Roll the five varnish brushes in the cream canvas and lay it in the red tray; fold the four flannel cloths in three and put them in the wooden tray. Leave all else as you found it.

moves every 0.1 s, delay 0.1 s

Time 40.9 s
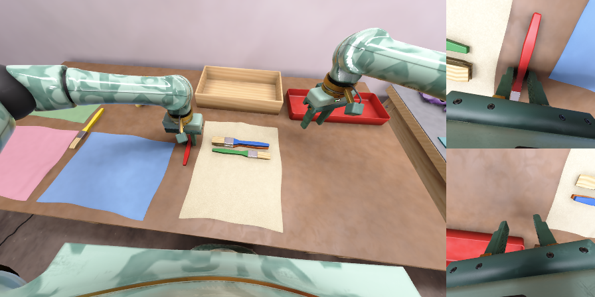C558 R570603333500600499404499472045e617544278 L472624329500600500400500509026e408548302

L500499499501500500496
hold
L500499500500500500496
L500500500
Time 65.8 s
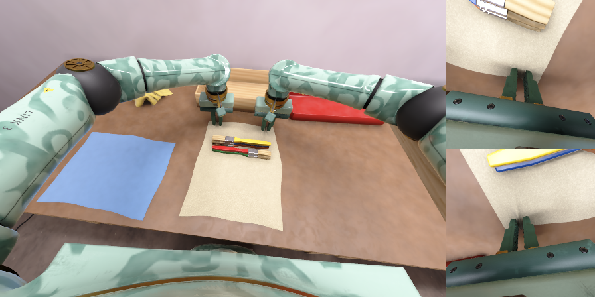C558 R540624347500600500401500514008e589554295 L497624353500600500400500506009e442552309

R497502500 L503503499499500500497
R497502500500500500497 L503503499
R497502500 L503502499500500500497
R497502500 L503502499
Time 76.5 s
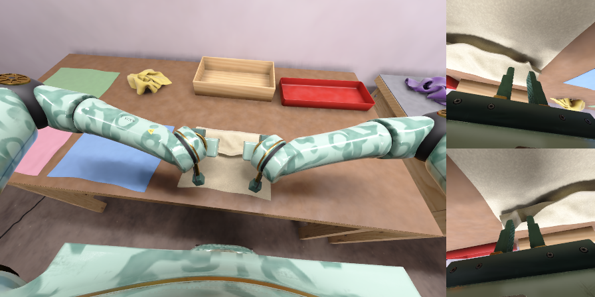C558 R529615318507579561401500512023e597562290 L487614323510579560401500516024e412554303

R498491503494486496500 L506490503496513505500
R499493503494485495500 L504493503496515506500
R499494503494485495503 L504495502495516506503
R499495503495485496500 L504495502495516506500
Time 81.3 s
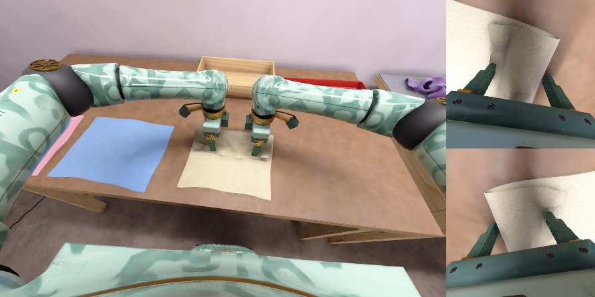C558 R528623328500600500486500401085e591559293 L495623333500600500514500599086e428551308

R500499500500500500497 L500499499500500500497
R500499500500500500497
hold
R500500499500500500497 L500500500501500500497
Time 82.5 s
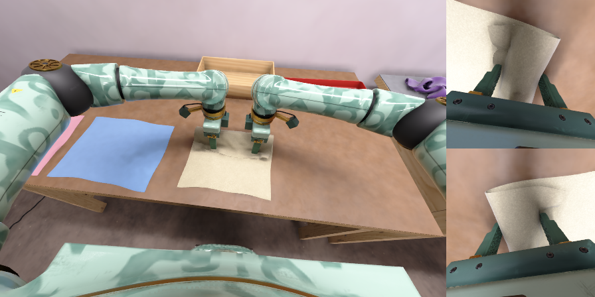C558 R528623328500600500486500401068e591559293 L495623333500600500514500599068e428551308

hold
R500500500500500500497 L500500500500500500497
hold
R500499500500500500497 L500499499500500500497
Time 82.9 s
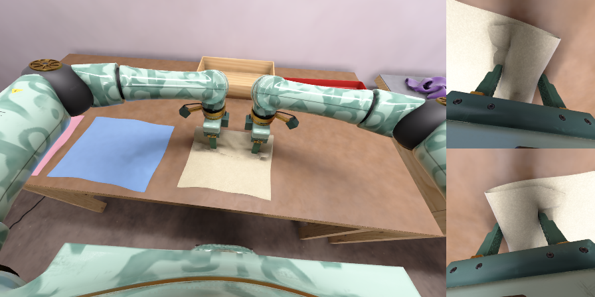C558 R528623329500600500486500401065e591559293 L495623333500600500514500599065e429551308

L500499499
R500499499500500500497 L499499500500500500497
hold
hold
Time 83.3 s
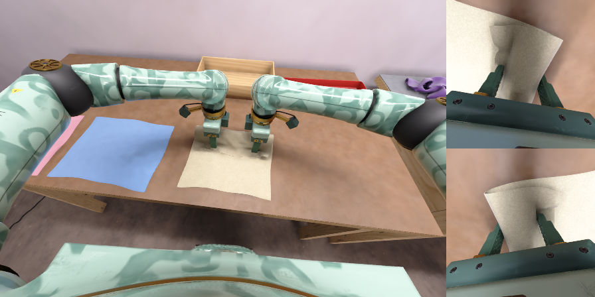C558 R528623328500600500486500401059e591559293 L495623333500600500514500599059e428551308

hold
R500500500500500500497 L500500499500500500497
hold
R500499499500500500497 L500500499500500500497
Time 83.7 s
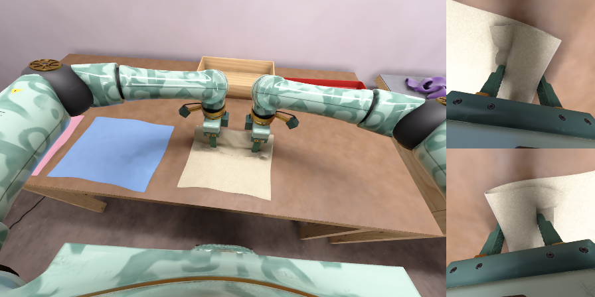C558 R528623329500600500486500401056e591559293 L495623333500600500514500599056e428551308

R500499499
R500500500500500500497 L500499500500500500497
L500499500
R500500499500500500497 L500499500501500500497
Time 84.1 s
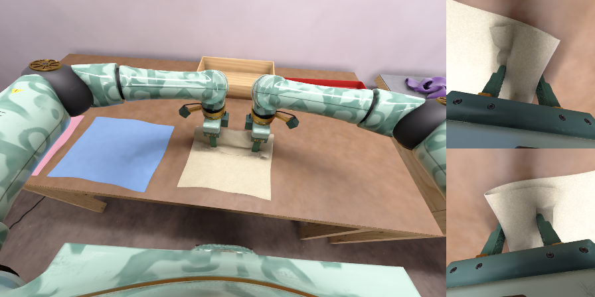C558 R528623329500600500486500401054e591559293 L494623333500600500514500599052e428551308

hold
L500499499500500500497
hold
L500500500500500500497
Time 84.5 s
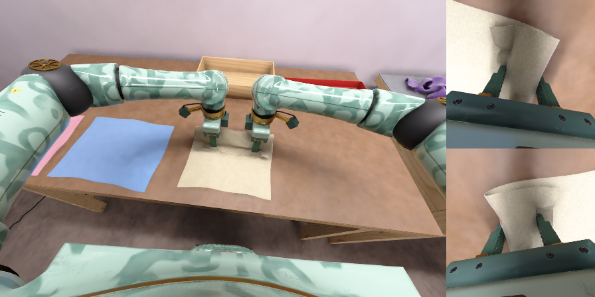C558 R528623328500600500485500401054e591559293 L494623333500600500514500599051e428551308

hold
hold
hold
hold
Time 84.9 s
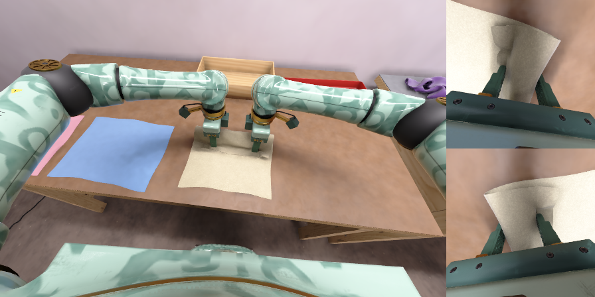C558 R528623328500600500485500401054e591559293 L494623333500600501514499599052e428551308

hold
hold
hold
hold
hold
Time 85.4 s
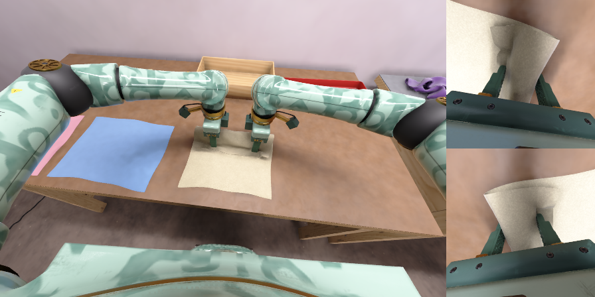C558 R528623328500600500485500401054e591559293 L494623333500600500514500599050e428551308

hold
hold
L501499499500500500497
hold
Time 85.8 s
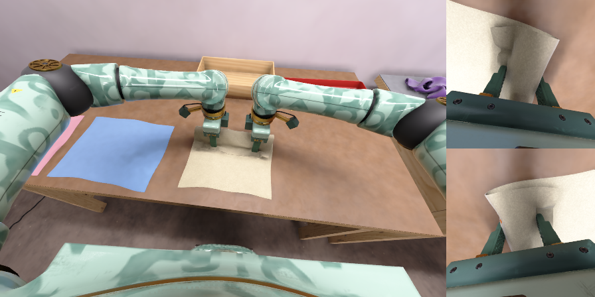C558 R528623328500600500485500401054e591559293 L494623333500600500514500599050e428551308

hold
R499498500504499499500 L501498500504500499500
R499496501509499499500 L501496501509500498497
R499495502513499498500 L501495502512500498500
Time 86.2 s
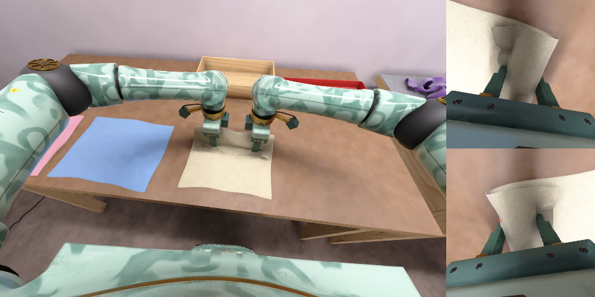C558 R528623329501600503486503401054e591559293 L494623333500600504514496599049e428551307

R499494501514499498500 L501494502513500498500
R500494501515499498500 L501494502515500498500
R500494501515499498500 L501493502516500497497
R500494501516499498500 L501493501516500497500
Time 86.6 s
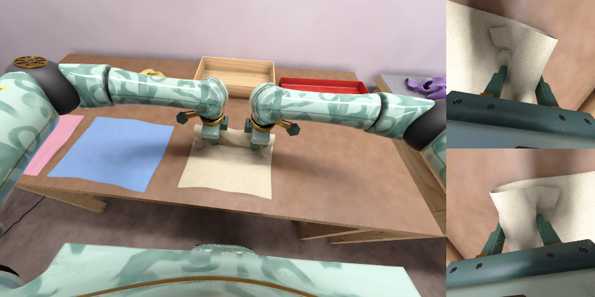C558 R528621329504597526486526404054e594558292 L495621334503596526513474596048e423550307

R499493501517499498500 L501493501516500498500
R499493501517499497500 L501493501517500498497
R499493500517499497500 L502493501518500497500
R499493500518499497500 L501492501518500497497
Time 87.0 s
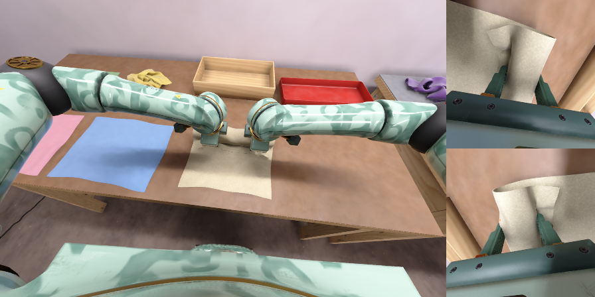C558 R528619330507589545487546412055e595559291 L494619334506589545512454588047e422550306

R499493499518499498500 L501492500518500497500
R499493499518499498500 L501492500518500497497
R499493498518499497500 L502492499518500497500
R499494498518500497500 L501493499519500497497e503510499
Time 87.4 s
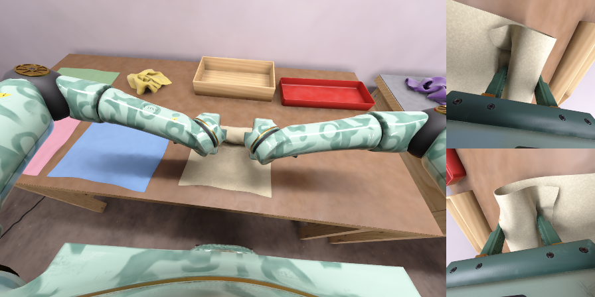C558 R528616330510572569490569429055e594563291 L494616334509573568510431572046e421554306

R498494498518500497500 L501493498519501497500
R498494498517499497500 L501493498518501497500
R499494498517499497500 L501493498517500498500
R499494498517499497507e494513497 L502493498517500498500
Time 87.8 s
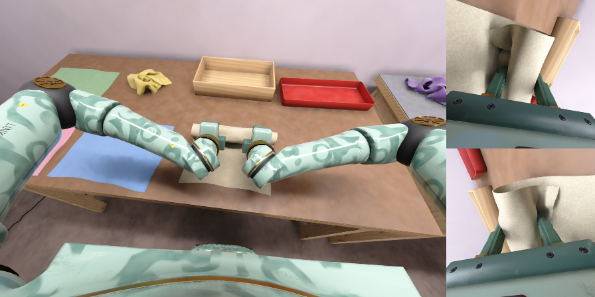C558 R528613330512553584492585448055e592569290 L494614334511553584507415553046e422559305

R499495497516499497500e493513497 L502494497517500498500
R498495497515499497500e494513497 L501494497516501497500
R498495497515499498500e494514496 L501494497515501497497
R498496498514499498500e494513496 L501495497514501498500
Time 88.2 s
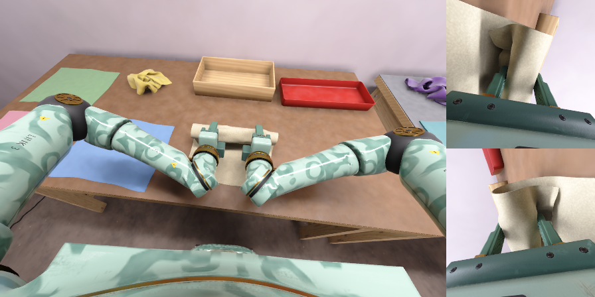C558 R528612329513535593495594465056e590573288 L494612333513535593505406535046e423565303

R499496498512500498500e495511496 L501495497513500498500
R499498498508500498500 L501497498509500499500
hold
hold
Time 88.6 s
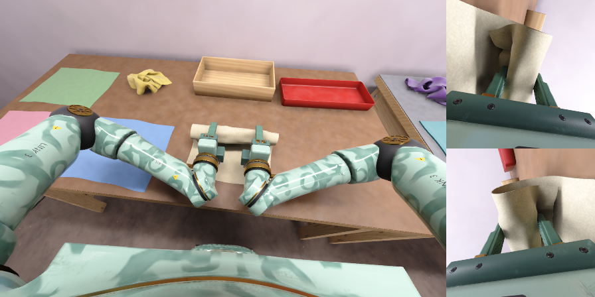C558 R528611328514521597497598479056e589577287 L494611333513521597503402521045e424570302

R499499500 L501498499500501500497
hold
hold
L502499500
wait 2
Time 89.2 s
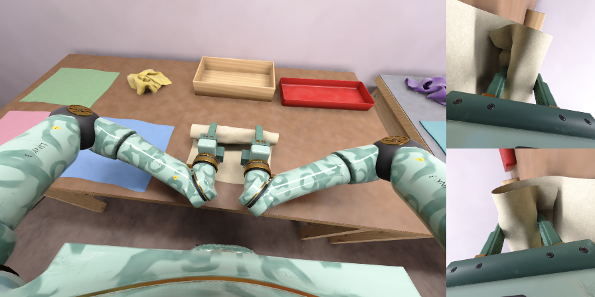C558 R528611328514521597497598479056e589578287 L494611333513521597503402521045e424570302

hold
hold
hold
hold
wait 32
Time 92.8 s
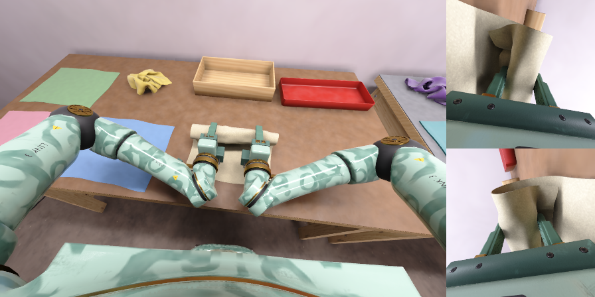C558 R528611328514521597497598479056e589578287 L494611333513521597503402521045e424570302

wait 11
R499501497 L501500497500500500500
R498503496499499500500 L501502495499500500500
R498503495 L501504494
R498503495498500500500 L501504495498500500500
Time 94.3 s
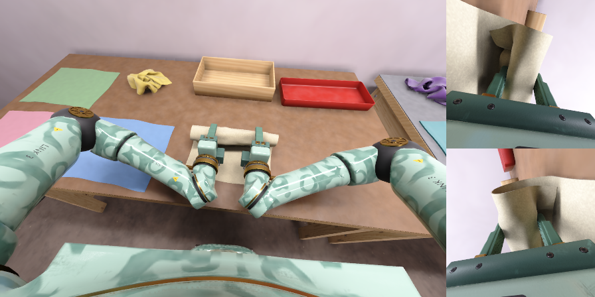C558 R528612327514522597497598478056e589579286 L494612332513522597503402522045e424572301

R498503494498500500500 L501505494
R498502495 L500504494498501500500
L501502496
R499499499
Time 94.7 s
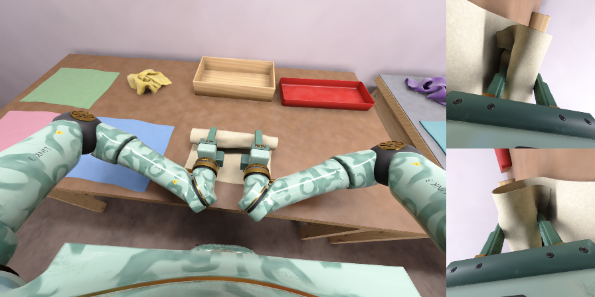C558 R528613325514524596497597476056e589580285 L494614330513524596503403524045e424573300

hold
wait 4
L501496500500500500516
L501493499e501495503
L500492493
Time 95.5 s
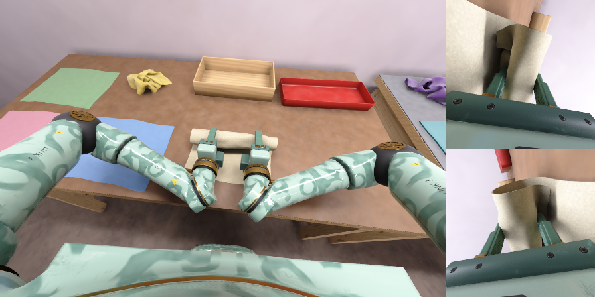C558 R528613325514524596496597477053e589580285 L494613330513524596503403524059e424572301

R500500500499500500507 L499494486
L498494482
R500500500500500499500 L498494482
L497494482
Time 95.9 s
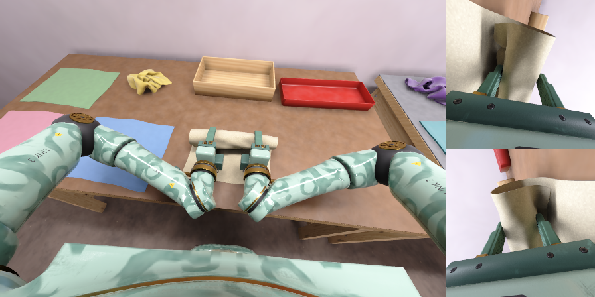C558 R527613325513524596495597476053e589580285 L494611325513525596503403524061e423575299

L497494483500500500500
R500499499 L498491488494500501500e496502498
R500499499500500500507 L500487496487500502500e495491503
L500487501483500503500e494485506
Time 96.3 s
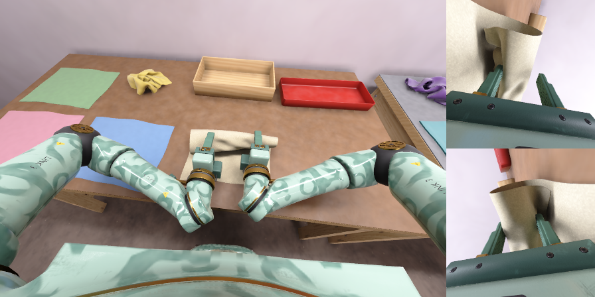C558 R527613325513524596497597476053e589580285 L493607318513530594504405530061e420577297

R500499500 L500489503481500503503e495483507
L500491504481500502500e496481508
L501492505481500502500
L501494506481500502500
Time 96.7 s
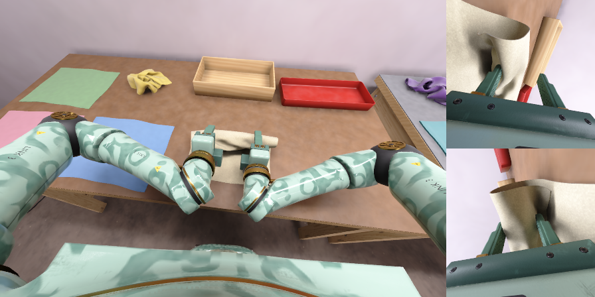C558 R527613325514524596497597476053e589580285 L493604319512552585507415551064e419572299

L501494506480500502504
L501495506480500503500
L501495505481500503500
L501496505481500502500
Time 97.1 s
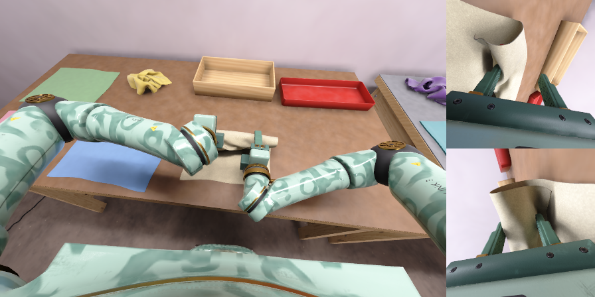C558 R527613325514524596497597476053e589580285 L493601322509576564511435575068e417562303

L500496505481500502504
L500497505480500502500
L501498505481500502500
L501499505481500502500
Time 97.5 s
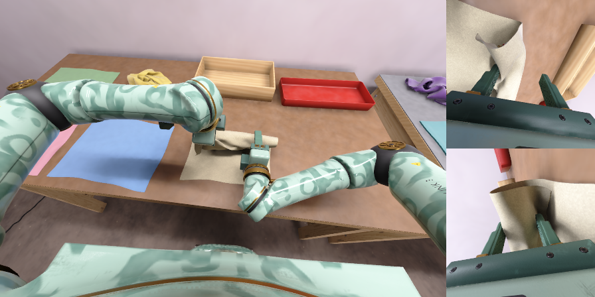C558 R527613325514524596497597476053e589580285 L493600324506590544513456589072e417557304

L500499505481500503504
L500499504480500503500
L501499504481500502500
L501501503481500502500
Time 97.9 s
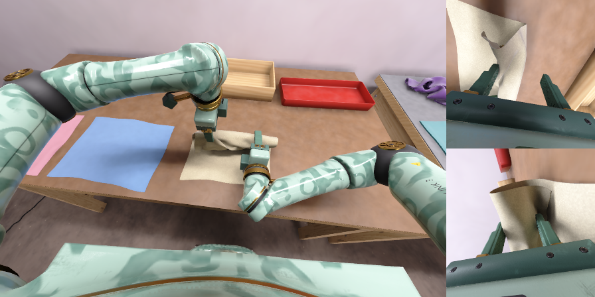C558 R527613325514524596497597476053e589580285 L494599327502599514514486598076e422553306

L500502503481500503500
L500503503481500503500
L500505502481500502500
L500508500481500502500
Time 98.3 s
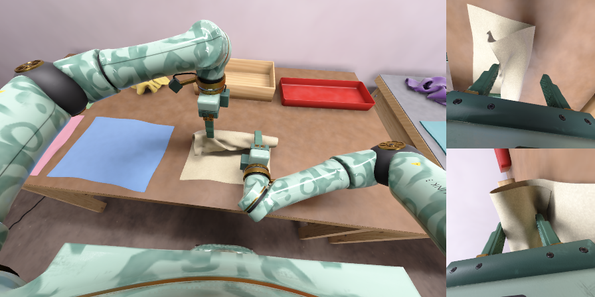C558 R527613325514524596497597476053e589580285 L494600328498599486514514598076e429551308

L499510498483500502500
L500507498489500502500
hold
L500499499500500500500
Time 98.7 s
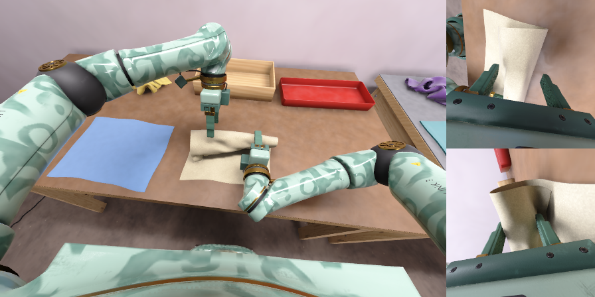C558 R527613325514524596497597476053e589580285 L494603328495594466513535593076e435552308

hold
hold
L500500500
hold
hold
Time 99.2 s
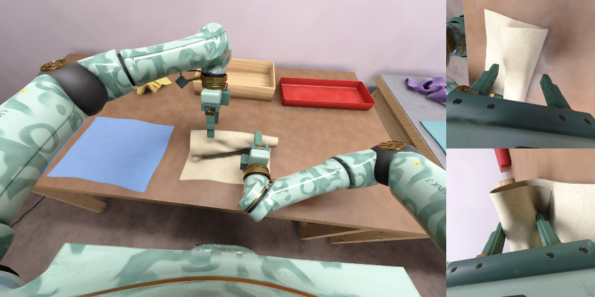C558 R527613325514524596497597476053e589580285 L494603328496594466513534593076e434552308

hold
hold
hold
hold
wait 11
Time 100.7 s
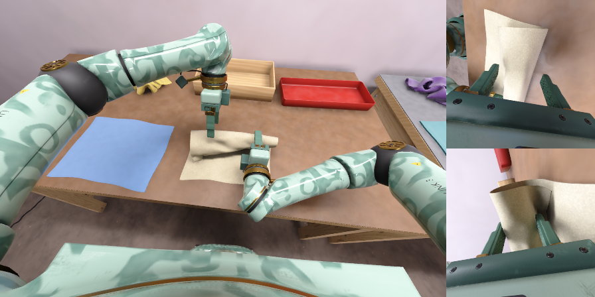C558 R527613325514524596497597476053e589580285 L494603328496594466513534593076e434552308

hold
hold
hold
hold
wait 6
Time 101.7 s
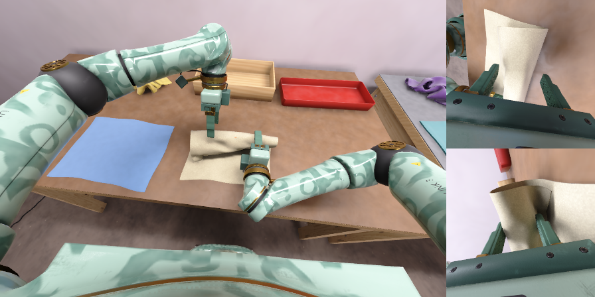C558 R527613325514524596497597476053e589580285 L494603328496594466513534593076e434552308

hold
hold
hold
hold
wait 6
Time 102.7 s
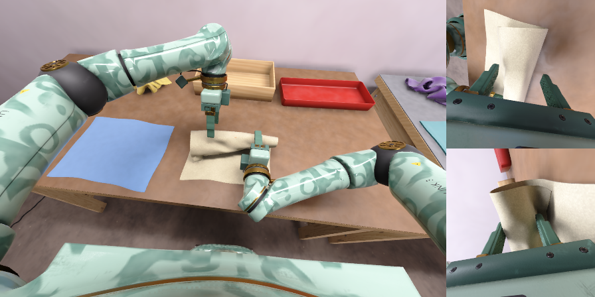C558 R527613325514524596497597476053e589580285 L494603328496594466513534593076e434552308

hold
hold
hold
hold
hold
